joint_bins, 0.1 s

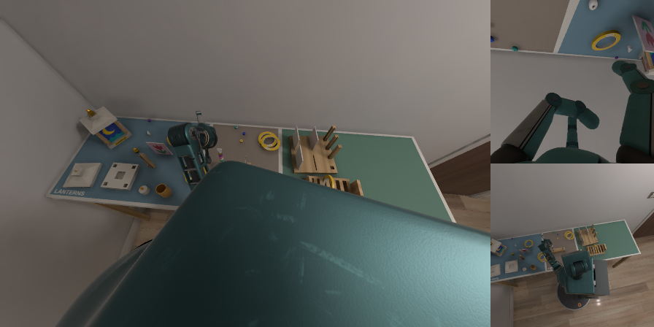R joints 52 23 114 -31 -109 -57, 368 -439 186, 51 -59 -62, 84 21 50, 104, tips 0 28 102, 66 38 152, -66 38 153. Torso joints 664. Base. Head -72 61. Camera 50 -62 740, 15 -46 -88, -95 -31 0

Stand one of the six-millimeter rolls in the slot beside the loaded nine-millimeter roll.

127 122 131 143 127 141 180 128 129 128 128 128 128 128 128 128 128 128 128 128 128 128
